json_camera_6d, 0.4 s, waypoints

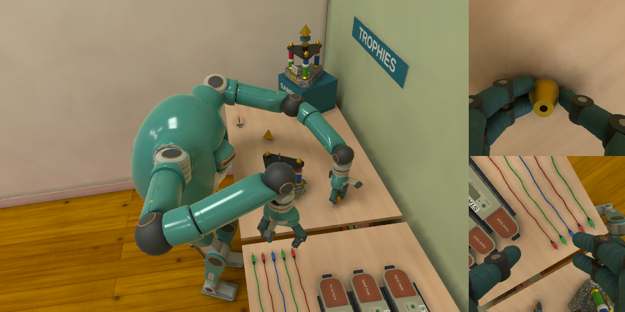R 128 221 863, 12 73 67, -88 -22 41, 50, tips 0 -34 146, 12 33 147, -12 33 147. L 413 170 1305, 11 74 66, -62 58 -54, 22, tips 0 19 145, 12 -20 146, -12 -20 146. Base. Camera 1056, -11 -74 -66
{"right": {"position": [0.128, 0.221, 0.863], "rotation": [-0.451, 0.641, -0.622, -0.884, -0.223, 0.411], "gripper": 0.050, "thumb": [0.000, -0.034, 0.146], "index": [0.012, 0.033, 0.147], "middle": [-0.012, 0.033, 0.147]}, "left": {"position": [0.413, 0.170, 1.305], "rotation": [0.778, 0.349, -0.522, -0.618, 0.576, -0.536], "gripper": 0.022, "thumb": [0.000, 0.019, 0.145], "index": [0.012, -0.020, 0.146], "middle": [-0.012, -0.020, 0.146]}, "base": [0.000, 0.000, 0.000]}

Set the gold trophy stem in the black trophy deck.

{"right": {"position": [0.128, 0.221, 0.862], "rotation": [-0.450, 0.641, -0.621, -0.884, -0.222, 0.411], "gripper": 0.050, "thumb": [0.000, -0.035, 0.146], "index": [0.012, 0.033, 0.147], "middle": [-0.012, 0.033, 0.147]}, "left": {"position": [0.405, 0.123, 1.264], "rotation": [0.778, 0.349, -0.522, -0.617, 0.578, -0.534], "gripper": 0.007, "thumb": [0.000, 0.006, 0.140], "index": [0.012, -0.010, 0.143], "middle": [-0.012, -0.010, 0.143]}, "base": [0.000, 0.000, 0.000]}
